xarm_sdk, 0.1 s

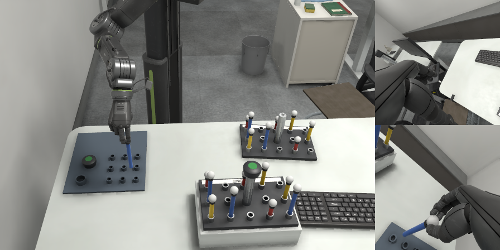R 140 -645 209, -1 0 -100, 44 -90 0, 14, tips 12 25 104, 19 51 105, 5 52 105, -9 35 47, -18 36 43. L 565 -67 613, 0 0 -100, -100 0 0, 81, tips 13 10 103, 18 -89 104, 3 -90 105, -11 -90 102, -24 -88 86. Base. Camera 677 -1301 957, -35 68 -64, 89 46 1
right.set_servo_cartesian([140.4, -645.2, 209.2, -179.9, 0.5, 26.2])
right.set_gripper_position(149)
right.move_thumb(12.5, 24.9, 103.9)
right.move_index(19.3, 51.3, 104.9)
right.move_middle(5.2, 51.8, 105.0)
right.move_ring(-8.7, 35.2, 47.2)
right.move_little(-18.3, 35.6, 42.7)
left.set_servo_cartesian([565.0, -67.3, 612.9, 179.9, 0.2, -90.0])
left.set_gripper_position(850)
left.move_thumb(12.6, 10.3, 103.3)
left.move_index(17.8, -89.1, 104.2)
left.move_middle(3.3, -89.5, 105.2)
left.move_ring(-10.6, -90.1, 102.1)
left.move_little(-23.6, -87.9, 85.7)
base.move(0.0, 0.0, 0.0)

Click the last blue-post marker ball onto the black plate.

right.set_servo_cartesian([205.4, -611.4, 225.1, -180.0, 0.1, 35.2])
right.set_gripper_position(0)
right.move_thumb(13.7, 38.1, 100.1)
right.move_index(18.5, 46.2, 103.3)
right.move_middle(5.4, 45.1, 102.4)
right.move_ring(-8.9, 35.3, 47.2)
right.move_little(-18.0, 35.6, 42.5)
left.set_servo_cartesian([564.8, -67.6, 612.8, 179.8, 0.2, -90.0])
